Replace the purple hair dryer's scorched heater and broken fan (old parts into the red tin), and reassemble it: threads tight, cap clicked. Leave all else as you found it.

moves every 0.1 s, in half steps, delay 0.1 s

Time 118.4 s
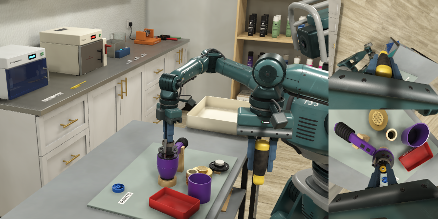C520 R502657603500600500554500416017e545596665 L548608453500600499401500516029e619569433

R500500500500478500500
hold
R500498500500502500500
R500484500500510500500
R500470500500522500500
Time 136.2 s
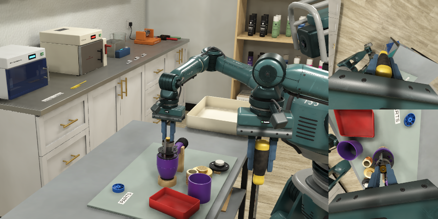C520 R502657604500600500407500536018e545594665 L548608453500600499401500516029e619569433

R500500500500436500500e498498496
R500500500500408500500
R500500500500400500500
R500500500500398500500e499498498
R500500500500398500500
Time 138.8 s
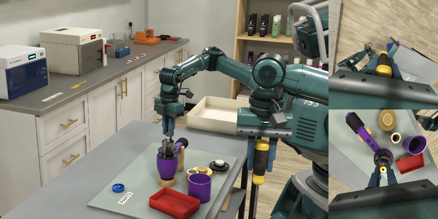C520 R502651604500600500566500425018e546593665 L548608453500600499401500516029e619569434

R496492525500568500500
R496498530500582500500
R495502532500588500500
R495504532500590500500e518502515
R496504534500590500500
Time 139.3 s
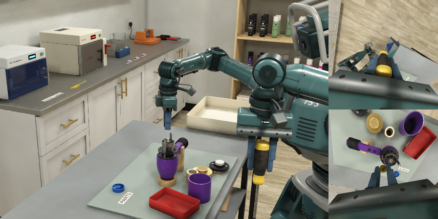C520 R501648611500600500506500400018e549595668 L548608453500600499401500516029e619569434

R496504534500592500500
R497506531500592500500
R495504532500590500500
R495504532500592500500
R495504532500592500500
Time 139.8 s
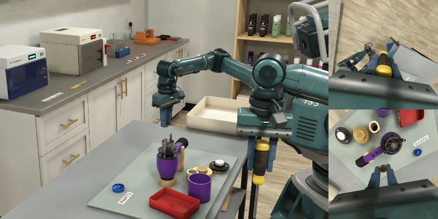C520 R499649620500600500428500431018e553597672 L548608453500600499401500516029e619569433

R496504534500590500500
R496504534501592502500e517504511
R495504532501592502500e517502511
R495504532500592500500
R496504534500592500500
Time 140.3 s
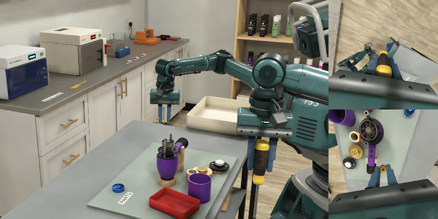C520 R498650629500600500401500511018e558599675 L548608453500600499401500516029e619569433

R495504532500590500500
R497506531498590501500
R497510531500592500500
R495512532500592500500
R495514532501592502500
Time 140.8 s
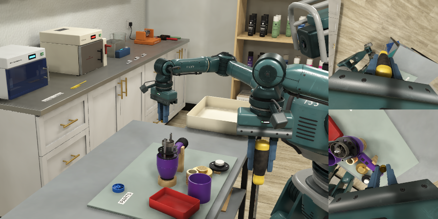C520 R497652638501600500444500583018e561602677 L548608453500600499401500516029e619569433

R495520532501592502500
R495526532500590500500
R496542534500590500500
R495560532500586500500
R496588523498562501500
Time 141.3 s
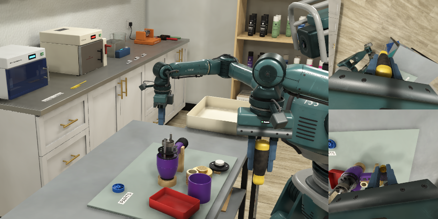C520 R496659647500600500527500596018e564605679 L548608453500600499401500516029e619569433

R497612511498534501500
R499624503500514500500
R500622500
R501602497
R501578497
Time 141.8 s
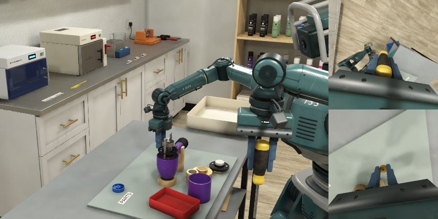C520 R495689651501600500557500582018e560607677 L548608453500600499401500516029e619569433

R500546500
R500522500
R499508498
R500502500
hold
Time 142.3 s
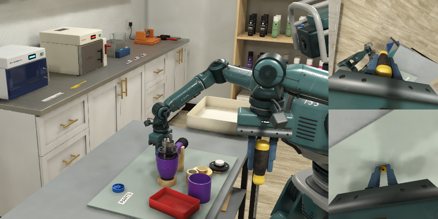C520 R495701651500600500556500583018e556609675 L549608453500600499401500516029e619569433

hold
hold
R500500500500502500510
R500500500500502500509
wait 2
R500494500
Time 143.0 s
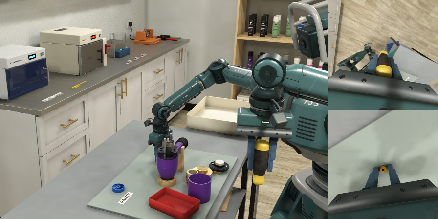C520 R495701651500600500557500582027e556609675 L548608453500600499401500516029e619569433

R500472500
R500446500
R500416500
R501392502
R500382500500498500500
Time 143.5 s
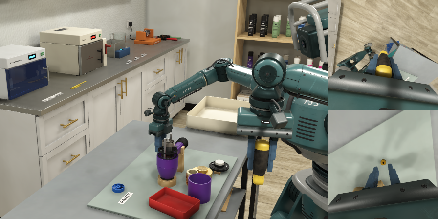C520 R495686651500600500557500582027e560608677 L548608453500600499401500516029e619569433

R501382497500494500503
R504388482500478500500
R507398462501460497505
R508422441501438497500
R508448427502422499506
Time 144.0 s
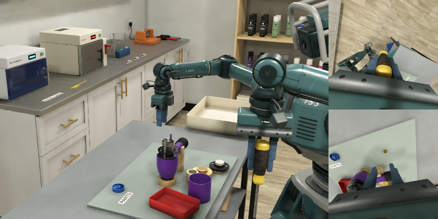C520 R496656645500600500537500593035e564605679 L548608453500600499401500516029e619569433

R510468422500414500500e472480481
R511480421500414500506e470480482
R511486421500414500500e468478479
R511490421499414498505
R511488421499414498500
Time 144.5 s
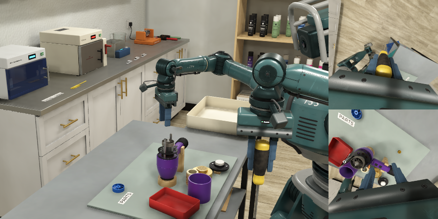C520 R499649623500600500458500591051e556600674 L548608453500600499401500516029e619569433

R511490424500416500504
R510494431500424500500
R508496443500438500500
R506506465500460500500
R502514483500480500500
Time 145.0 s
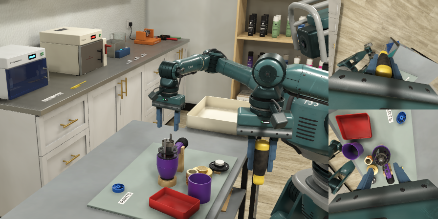C520 R502647605500600501410500543056e546596666 L548608453500600499401500516029e619569433

R499512494499492498500
R499508498
hold
hold
hold
R500522500
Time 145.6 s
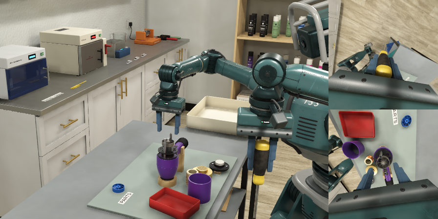C520 R502649604501600500407501538056e545597665 L548608453500600499401500516029e619569433

R502542499
R502550499
R500548500
R500534500499500503500
R500518500
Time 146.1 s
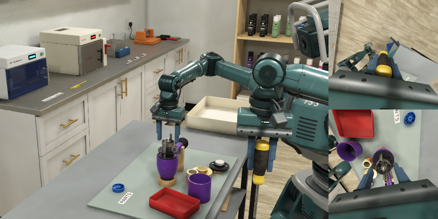C520 R502659603501600500407501538056e544600665 L548608453500600499401500516029e619569433

hold
hold
R500500500500500500497
R500500500500500500497
R500500500500500500497
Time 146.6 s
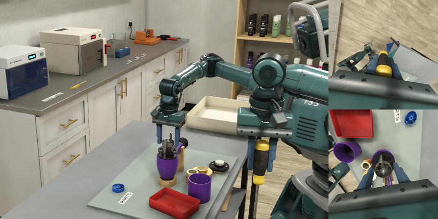C520 R502662603500600500407500538053e544600665 L548608453500600499401500516029e619569433

hold
R500500500500500500497
hold
R500500500500500500497
hold
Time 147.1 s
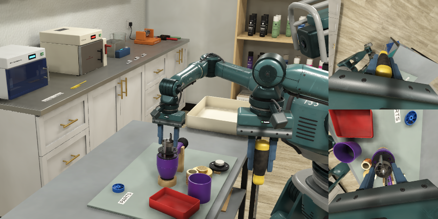C520 R502662603500600500407500538047e544600665 L548608453500600499401500516029e619569433

R500500500500500500497
hold
R500500500500500500497
R500500500500500500497
R500500500500500500497
R500500500500500500497
R500500500500500500497
R500496500500500500497e499494498
R500476500500500500497e503484501
R500456500500498500497
R500444496500496500497
